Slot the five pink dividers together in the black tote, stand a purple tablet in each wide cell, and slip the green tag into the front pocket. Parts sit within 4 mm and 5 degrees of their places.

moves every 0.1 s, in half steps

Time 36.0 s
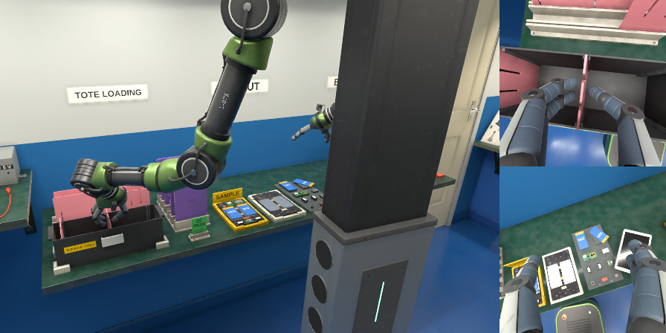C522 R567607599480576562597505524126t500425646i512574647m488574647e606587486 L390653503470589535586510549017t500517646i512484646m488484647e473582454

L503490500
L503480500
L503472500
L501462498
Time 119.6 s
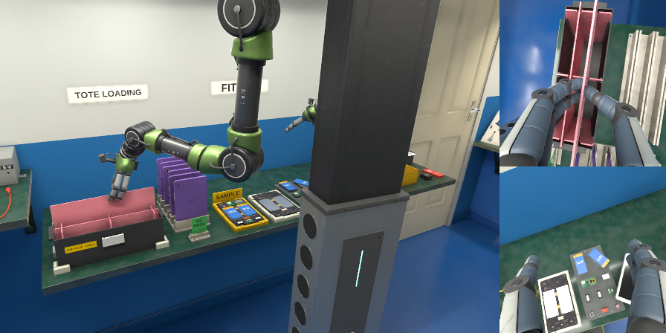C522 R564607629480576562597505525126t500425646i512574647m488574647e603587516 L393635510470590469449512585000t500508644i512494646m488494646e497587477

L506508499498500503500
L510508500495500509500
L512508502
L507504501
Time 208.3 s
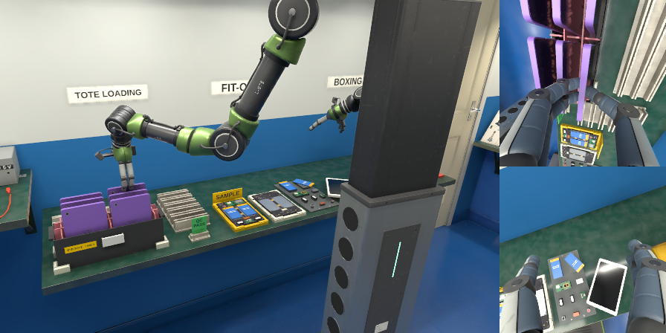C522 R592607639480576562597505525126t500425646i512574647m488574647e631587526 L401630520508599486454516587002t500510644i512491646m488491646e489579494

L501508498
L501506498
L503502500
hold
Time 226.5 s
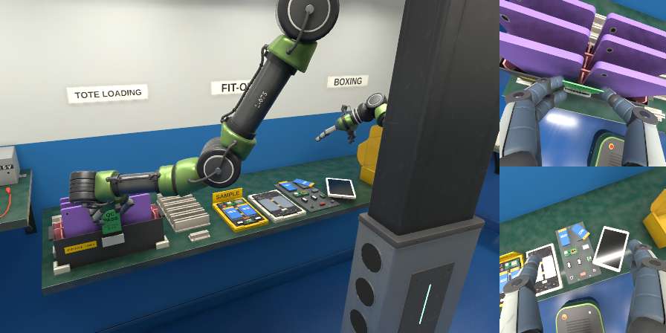C522 R592607598480576562597505525126t500425646i512574647m488574647e631587485 L398641489469578554580491560049t500533645i512465647m488469646e485577446

L502524501
L502526501497500498500
L502526501495500496500
L500526503491500495500
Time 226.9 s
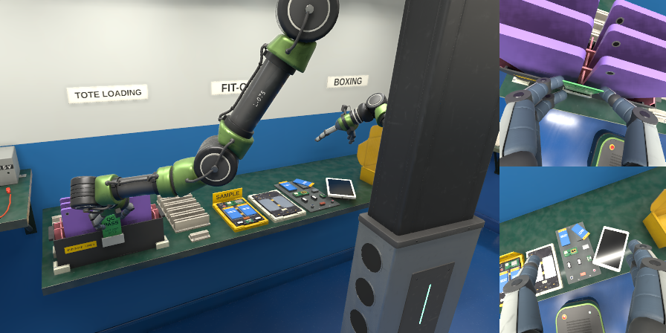C522 R592607598480576562597505525126t500425646i512574647m488574647e631587485 L398644490469579553580491560049t500533645i512465647m488469646e483576447

L500526503489500494500
L500522503488500496500
L502518501
hold
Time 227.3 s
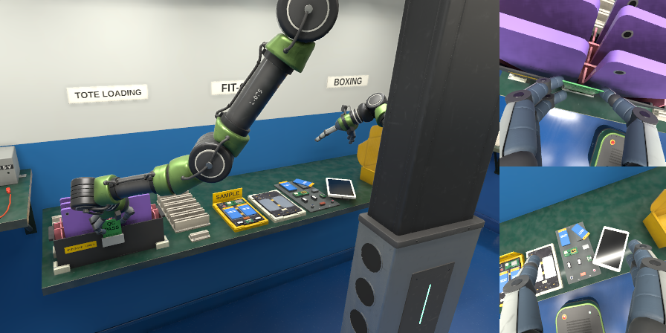C522 R592607598480576562597505525126t500425646i512574647m488574647e631587485 L397649490472583548579492560049t500533645i512465647m488469646e481574448

L503504500498500499500
hold
hold
hold
Lt500498500
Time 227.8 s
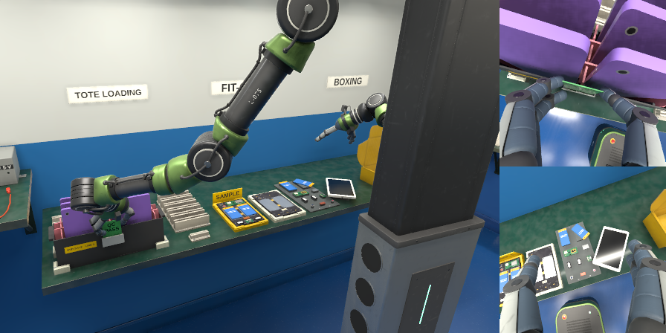C522 R592607598480576562597505525126t500425646i512574647m488574647e631587485 L398650490472583548579492560050t500534645i512464647m488469646e480574448

Lt500499500i500501500
Lt500501500i500499500m500499500
Lt500502500i500498500m500498500
Lt500504500i500496500m500496500
Lt500505500i500495500m500495500
Lt500508500i500493500m500490500
Lt500507500i500496500m500491501
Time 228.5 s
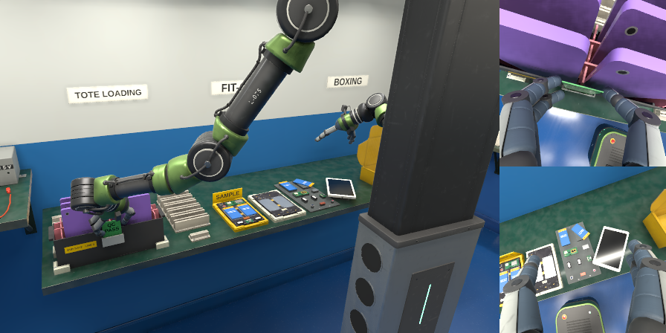C522 R592607598480576562597505525126t500425646i512574647m488574647e631587485 L398650490472583548579492560060t500539645i512460647m488464646e480574448

hold
hold
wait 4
L504496498
L509490489
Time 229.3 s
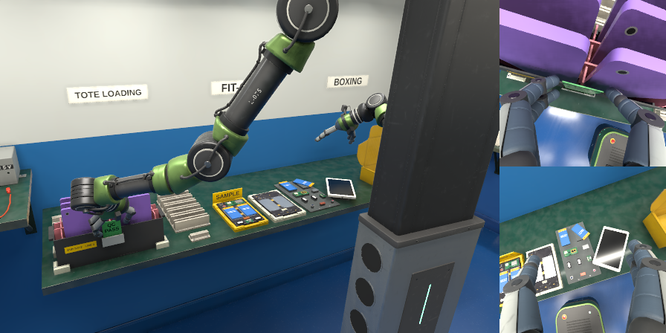C522 R592607598480576562597505525126t500425646i512574647m488574647e631587485 L398650490472583548579492560069t500544645i512458647m488458647e480574448

L515482478
L522472469500498500500
L532466466500494500500
L553460465500484500500
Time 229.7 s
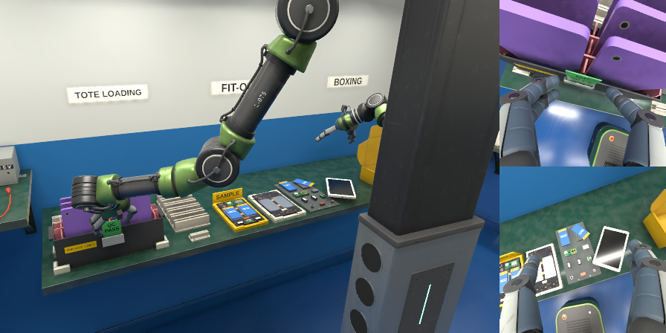C522 R592607598480576562597505525126t500425646i512574647m488574647e631587485 L401646486471583547578492562069t500544645i512458647m488458647e485577446

L572454468500474500500
L586450469500468500500
L586450472500468500500
L573458479502472501500
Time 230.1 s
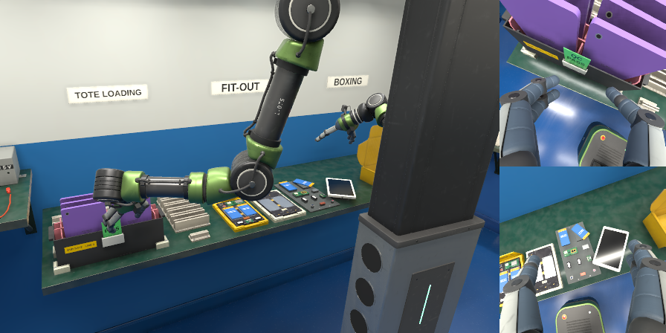C522 R592607598480576562597505525126t500425646i512574647m488574647e631587485 L411640481465584542569492572069t500544645i512458647m488458647e504584445

L552470485502480501500
L530482491
hold
hold
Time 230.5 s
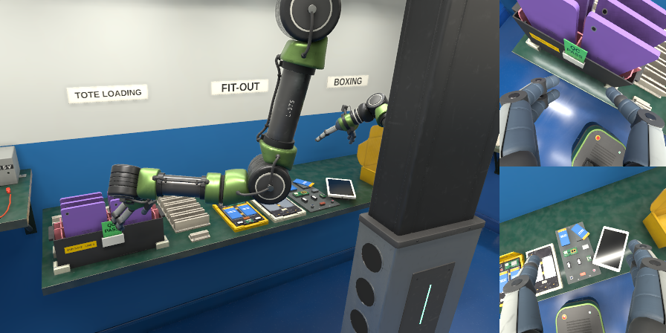C522 R592607598480576562597505525126t500425646i512574647m488574647e631587485 L417636480461583540562492578069t500544645i512458647m488458647e514586445

hold
hold
hold
hold
